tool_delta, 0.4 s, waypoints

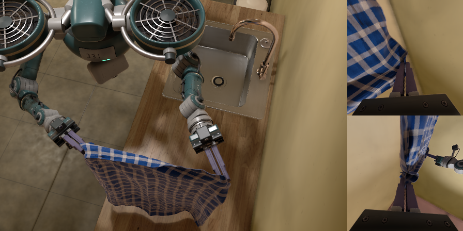R -248 873 328, 67 -42 -61, 67 0 74, 3. L 121 804 225, 30 -17 -94, 91 -25 34, 3. Camera 1458, 0 90 44, 100 0 0

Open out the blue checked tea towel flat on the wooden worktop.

R500499497501500500502 L501505501498501499502
